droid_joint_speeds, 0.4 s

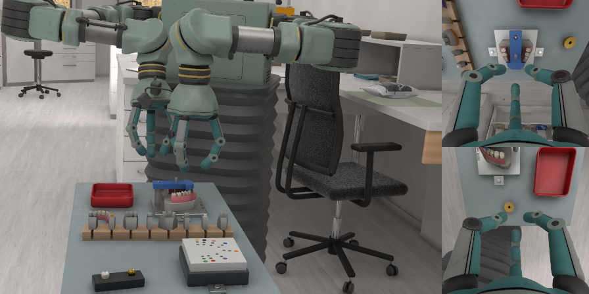R joints 93 27 -97 132 -141 97 -4, 416 -50 81, 30 14 -94, -11 -98 -18, 33, tips 0 -24 147, 21 12 147, -21 13 147. L joints 90 19 -88 88 -128 113 -96, 534 63 94, 1 1 -100, -61 -79 -2, 38, tips 0 28 147, 23 -13 147, -23 -13 147. Torso joints 397. Base. Camera 1608 321 381, -96 -18 -22, -20 98 6

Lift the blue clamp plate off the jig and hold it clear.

[0.00, 0.00, 0.00, 0.00, 0.01, 0.00, 0.00, 0.77, 0.000, 0.000, 0.000, 0.000, 0.000, 0.000, 0.000, 0.000, 0.000, -0.01, -0.03, -0.01, -0.05, 0.01, -0.01, -0.01, 0.73, 0.000, 0.000, 0.000, 0.000, 0.000, 0.000, 0.000, 0.000, 0.000, 0.000, 0.000, 0.000, 0.000]
